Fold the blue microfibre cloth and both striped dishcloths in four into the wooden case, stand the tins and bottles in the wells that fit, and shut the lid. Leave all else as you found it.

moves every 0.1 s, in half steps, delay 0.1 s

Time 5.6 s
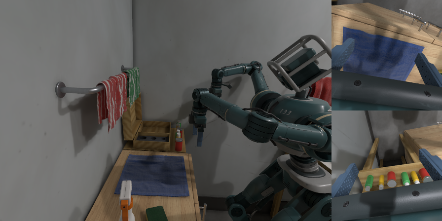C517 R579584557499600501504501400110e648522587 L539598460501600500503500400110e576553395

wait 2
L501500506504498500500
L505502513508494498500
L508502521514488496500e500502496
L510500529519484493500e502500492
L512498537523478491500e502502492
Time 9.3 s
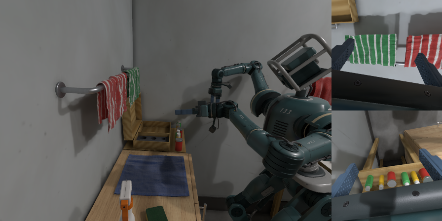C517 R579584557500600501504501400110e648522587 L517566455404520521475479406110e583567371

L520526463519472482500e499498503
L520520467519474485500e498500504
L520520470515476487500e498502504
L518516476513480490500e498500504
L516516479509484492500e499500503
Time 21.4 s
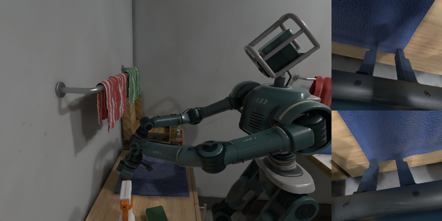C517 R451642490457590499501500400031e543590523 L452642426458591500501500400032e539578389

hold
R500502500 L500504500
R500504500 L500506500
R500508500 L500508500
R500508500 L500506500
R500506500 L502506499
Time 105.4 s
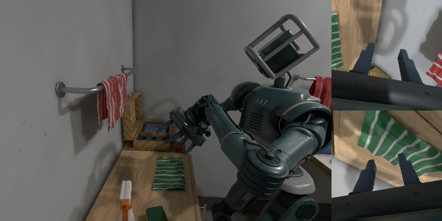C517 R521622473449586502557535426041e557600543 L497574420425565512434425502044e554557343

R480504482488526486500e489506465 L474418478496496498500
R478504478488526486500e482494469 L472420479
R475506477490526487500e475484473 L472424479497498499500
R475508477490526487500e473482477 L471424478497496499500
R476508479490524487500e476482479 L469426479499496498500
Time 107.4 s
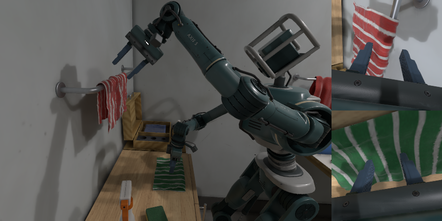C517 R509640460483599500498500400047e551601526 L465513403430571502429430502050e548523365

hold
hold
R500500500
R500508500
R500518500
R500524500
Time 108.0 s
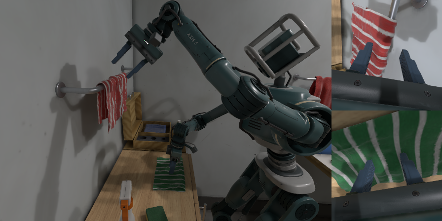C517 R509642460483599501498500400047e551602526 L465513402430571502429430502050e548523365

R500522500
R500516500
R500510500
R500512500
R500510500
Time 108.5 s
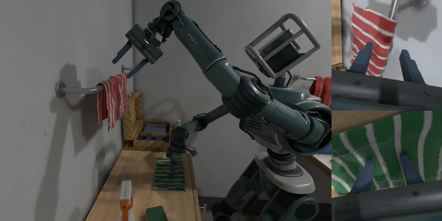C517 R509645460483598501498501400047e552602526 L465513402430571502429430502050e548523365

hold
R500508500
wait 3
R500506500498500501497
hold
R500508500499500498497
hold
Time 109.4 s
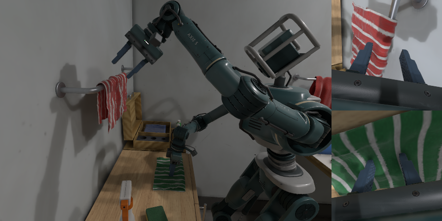C517 R509645460482598501498500400042e552602526 L465513402430571502429430502050e548523365

R502508499500500500497
hold
hold
hold
R502506499499500498496
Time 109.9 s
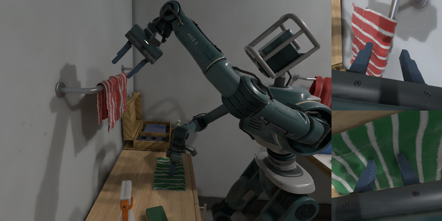C517 R509645460482598501498501400039e552602526 L465513402430571502429430502050e548523365

R502508499
R500508500499500498497
hold
R500508500500500500497
hold
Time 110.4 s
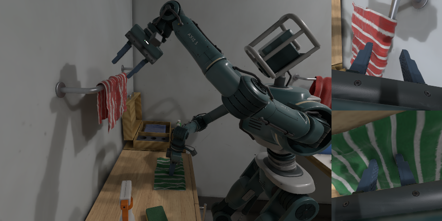C517 R509645460483599501498500400031e552602526 L465513402430571502429430502050e548523365

hold
hold
R502506499499500498496
hold
R500508500500500500497
hold
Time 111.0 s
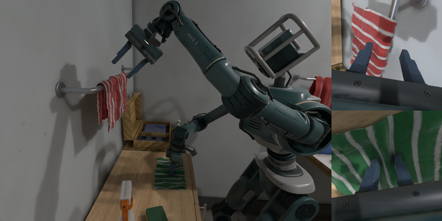C517 R509645460483599501498500400025e552602526 L465513402430571502429430502050e548523365

R500508500498500501497
hold
hold
hold
R501508502499500498496
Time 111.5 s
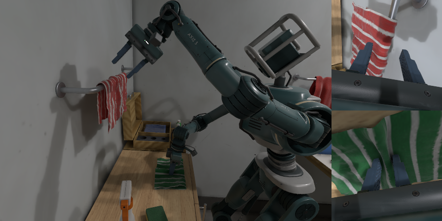C517 R509645460482598500498500400022e552603526 L465513402430571502429430502050e548523365

hold
R500508500500500500497
hold
R502506499500500500497
hold
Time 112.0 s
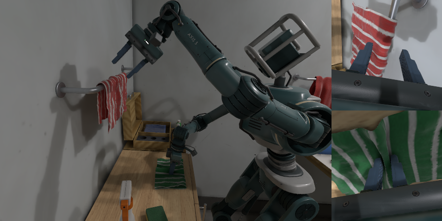C517 R509645460482598500498500400014e552603526 L465513402430571502429430502050e548523365

R502508499
hold
R500508500499500498496
hold
hold
hold
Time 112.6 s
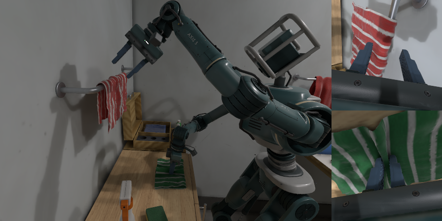C517 R509645460483598500498500400012e552603526 L465513402430571502429430502050e548523365

R502506499500500500495
hold
R500508500
hold
R502508499500500500495
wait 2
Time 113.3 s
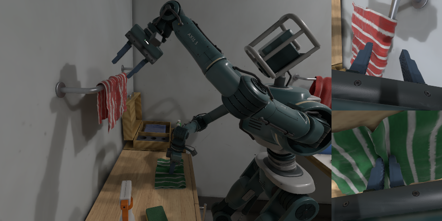C517 R509645460482598500498500400010e552603526 L465513402430571502429430502050e548523365

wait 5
R500496500
R500490500
R500482500
R500474500
R498470501501502497500
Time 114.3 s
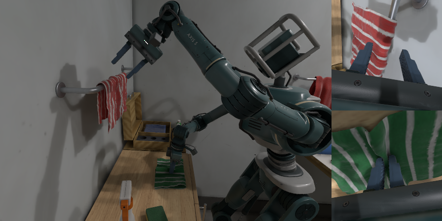C517 R509642460482598500499500400010e551602526 L465513402430571502429430502050e548523365

R500468500
R500466500
R498464501
R500462500
R499460498e481474504
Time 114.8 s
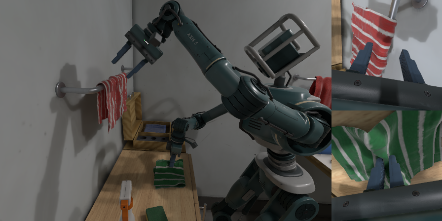C517 R509633460484599500498500400010e548599525 L465513402430571502429430502050e548523365

R497458499e474460508
R497458502e475456510
R497456502e477454509
R495454503e477452509
R490454503e479450508
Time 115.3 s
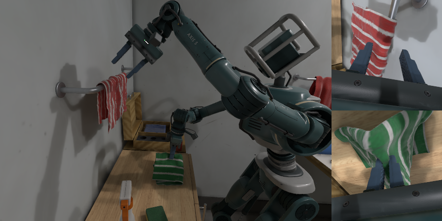C517 R508621460483599500498500400010e542587528 L465513402430571502429430502050e548523365

R487456505e482450508
R486458508e484452509
R486462508e485450511
R485466511e489452513
R483470514e493454516
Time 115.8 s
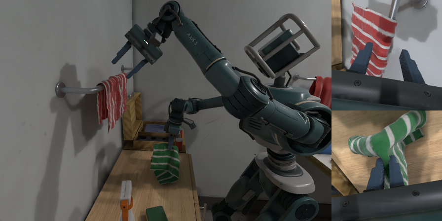C517 R505609462483599500498500400010e538573530 L465513402430571502429430502050e548523365

R482476517e496458516
R483480522e499470514
R483482522
R482482524
R482486524
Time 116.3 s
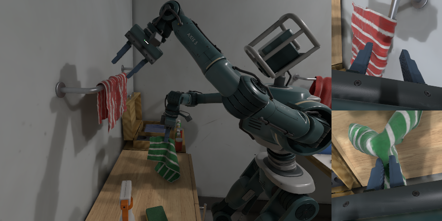C517 R500603467483599500498499400010e538566535 L465513402430571502429430502050e548523364

R484488523
R484492521
R487494517
R493496508
hold
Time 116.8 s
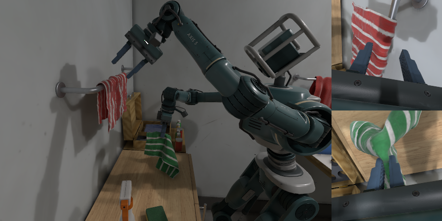C517 R496600473483599500498499400010e539565537 L465513402430571502429430502050e548523364

hold
hold
hold
R500500500
hold
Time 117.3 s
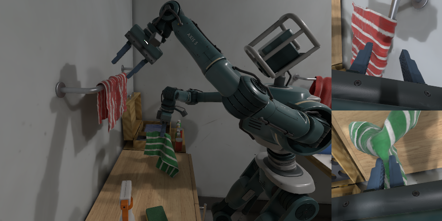C517 R496600473483599500498500400010e539565537 L465513402430571502429430502050e548523365

hold
hold
hold
hold
hold
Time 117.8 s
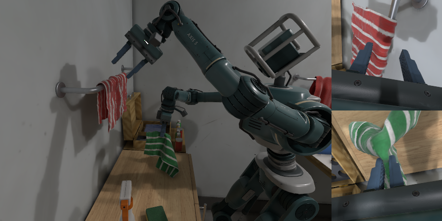C517 R496600473483599500498500400010e539565537 L465513402430571502429430502050e548523365

hold
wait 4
R495504503
R489508504
R485512506
R484512509
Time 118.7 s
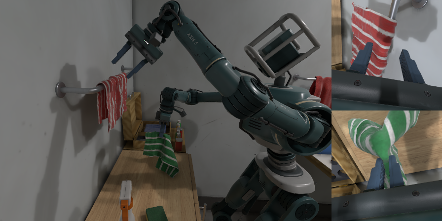C517 R494602474483599500498500400010e539565537 L465513402430571502429430502050e548523365

R484512509501500502500
R483512510
R482512513
R481512515
R481512515
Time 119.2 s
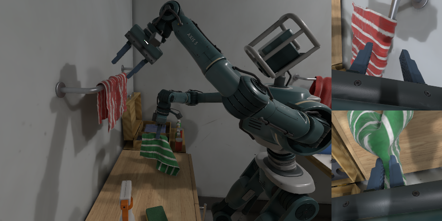C517 R489605477483599500498500400010e539567538 L465513402430571502429430502050e548523365

R483514514
R485514518
R484514521
R484514523
R483514526501500502500
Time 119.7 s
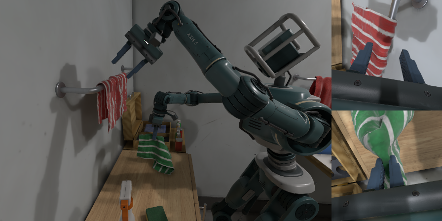C517 R485609482483599500498500400010e540568540 L465513402430571502429430502050e548523365

R485514530
R485514534
R488512535
R491510536
R493508536
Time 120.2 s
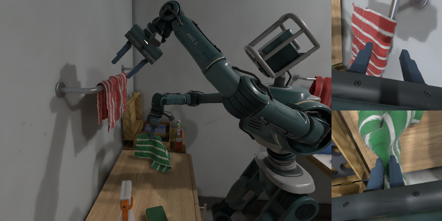C517 R481612491482598501498500400010e543569544 L465513402430571502429430502050e548523365

R495506535
R498504536
R499502538
R500502537e514494524
R501504538e514492524
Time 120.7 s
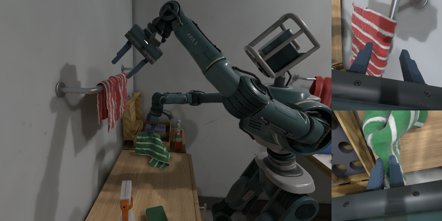C517 R481614502482598501498500400010e546569550 L465513402430571502429430502050e548523365

R500502539
R500502539
R499502538
R499502535
R500502537
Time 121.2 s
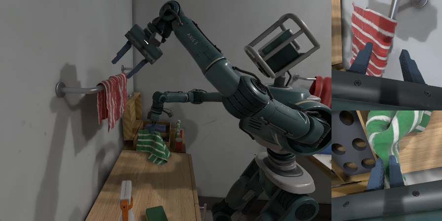C517 R481614512482598501498500400010e550568556 L465513402430571502429430502050e548523365

R499504535
R498504533
R500504532
R502504531
R501504530
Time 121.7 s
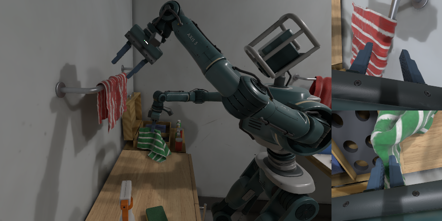C517 R481615521482598501498500400010e554568560 L465513402430571502429430502050e548523365

R500504528
R501504525
R500504523
R500502523
R500502521
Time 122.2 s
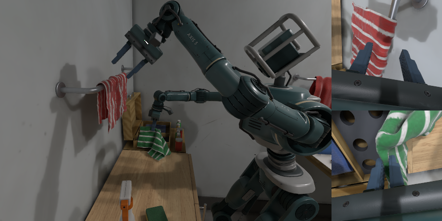C517 R481616528482598501498500400010e557568563 L465513402430571502429430502050e548523365

R501504518
R501504518
R500502516
hold
hold
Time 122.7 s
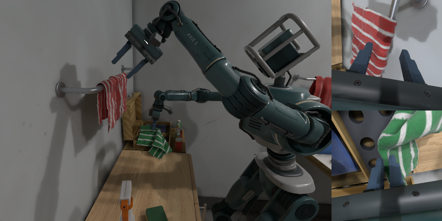C517 R481617532482598501498500400010e558568564 L465513402430571502429430502050e548523365

R500500500
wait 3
R500492493
R501484486
R501480481
R501480478499500498500
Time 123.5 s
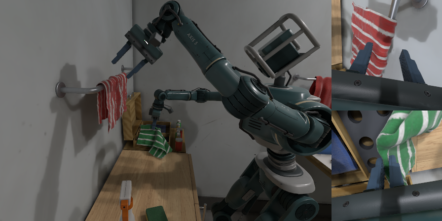C517 R481614530482598501498500400010e557568563 L465513402430571502429430502050e548523365

R502476476
R501474474
R502472471e489482493
R503472468e488484491
R503470466
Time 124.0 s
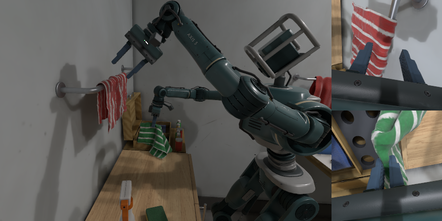C517 R482607522483598500498500400010e554565561 L465513402430571502429430502050e548523365

R503470466
R504468463
R505468460501500502500
R508468458500500504500
R512468456500500504500
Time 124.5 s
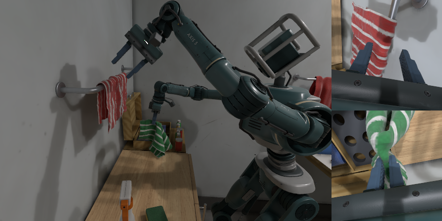C517 R483598512481598501497500400010e550562557 L465513402430571502429430502050e548523365

R513466455500500504500
R515466454500500504500
R519468452500500504500
R520468454500500504500
R520468454499500505500
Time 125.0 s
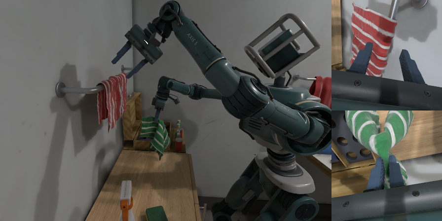C517 R487589499477597501497501400010e546560552 L465513402430571502429430502050e548523365

R521472453
R524474454e486484480
R526472453500500500500e486470480
R528474452e487462482 Le502498499
R529474453e490462483
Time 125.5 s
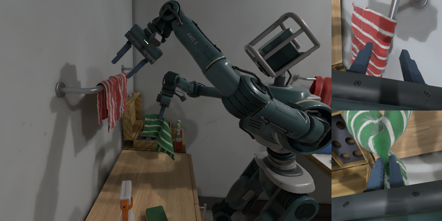C517 R494582486475597501497500400010e543553547 L465513402430571502429430502050e548523364

R531476454e491462480
R532478456e492470482
R533482460e492470479
R532484463e495468484
R533490465e494478482
